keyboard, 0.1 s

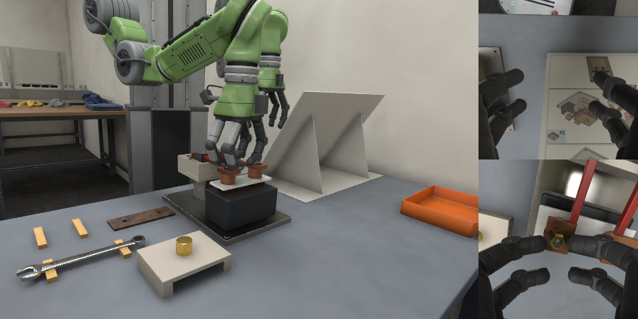R 3 148 520, 0 100 0, 56 0 83, 19, tips 19 -17 131, 18 17 131, -18 17 131, -18 -17 130. L 77 101 815, 0 100 0, 78 0 63, 71, tips 18 44 147, 18 -43 146, -18 -44 147, -18 44 146. Base. Camera 271, 1 25 97, 100 -5 0

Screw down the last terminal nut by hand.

R> d1 w3 q12 x1
